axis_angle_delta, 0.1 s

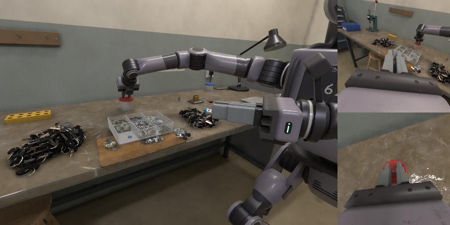R 472 -715 79, -8 -71 -70, -99 11 0, 19. L 464 -110 193, 53 -85 -8, -85 -53 0, 11. Camera 713 107 303, -48 -80 -35, -86 51 3

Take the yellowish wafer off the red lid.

right position: 0.0 0.0 -0.3; rotation: 0.92 0.39 -0.09 0.3; gripper: 1.0
left position: 0.0 0.0 0.0; gripper: 0.0
